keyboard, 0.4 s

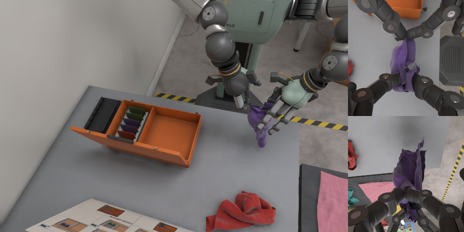R 181 628 453, 42 89 -15, 32 0 95, 0, tips 0 -11 143, 23 77 145, 0 5 143, -23 86 142. L 243 628 435, -45 88 14, 30 0 96, 0, tips 0 10 143, 23 -87 141, 0 -6 144, -23 -77 145. Base. Camera 896, -7 83 55, 100 9 0

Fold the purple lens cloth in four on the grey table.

-
